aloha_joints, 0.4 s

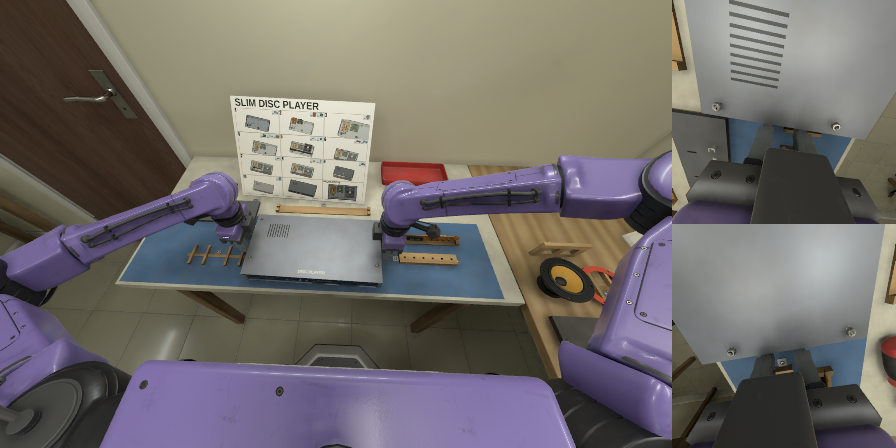R joints 119 34 49 117 -58 -70 3, 422 -124 30, 0 -1 -100, 100 -3 0, 30. L joints 76 69 95 120 -66 -103 -9, 432 269 31, 0 1 -100, -100 3 0, 30. Torso joints 664. Base. Head 2 55. Camera 122 2 588, 57 2 -82, 4 -100 0
[1.324, 1.208, 1.663, 2.087, -1.156, -1.806, -0.153, 0.31, 2.071, 0.587, 0.862, 2.044, -1.017, -1.229, 0.048, 0.32, 0.664, 0.000, 0.000, 0.000, 0.038, 0.967]

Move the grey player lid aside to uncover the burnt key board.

[1.383, 1.162, 1.656, 2.036, -1.019, -1.903, -0.116, 0.31, 2.082, 0.581, 0.895, 1.992, -0.875, -1.293, -0.014, 0.32, 0.664, 0.000, 0.000, 0.000, 0.038, 0.967]
